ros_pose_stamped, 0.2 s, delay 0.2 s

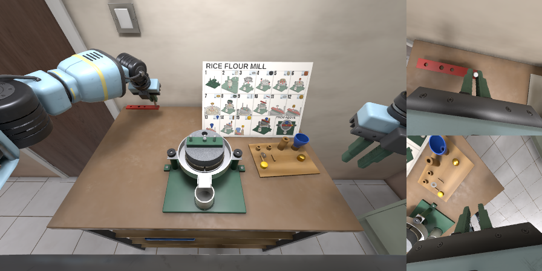R 367 -344 203, 0 -1 -100, -53 -85 1, 20. L 768 231 101, 49 -1 -87, -2 -100 0, 9. Base. Head 0 47. Camera 182 0 478, 68 0 -73, 0 -100 0
right_pose: {position: {x: 0.3671, y: -0.3440, z: 0.2028}, orientation: {x: 0.962, y: -0.273, z: 0.004, w: 0.005}}
right_gripper: {position: 0.0196}
left_pose: {position: {x: 0.7675, y: 0.2311, z: 0.1012}, orientation: {x: 0.968, y: -0.011, z: 0.252, w: 0.003}}
left_gripper: {position: 0.0092}
base: {forward: 0.0000, left: 0.0000, turn_left: 0.000}
head: {pan: 0.000, tilt: 0.819}

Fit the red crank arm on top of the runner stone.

right_pose: {position: {x: 0.3667, y: -0.3439, z: 0.2029}, orientation: {x: 0.962, y: -0.273, z: 0.004, w: 0.005}}
left_pose: {position: {x: 0.6916, y: 0.2777, z: 0.1309}, orientation: {x: 0.968, y: -0.012, z: 0.251, w: 0.002}}
left_gripper: {position: 0.0000}
head: {pan: -0.001, tilt: 0.816}
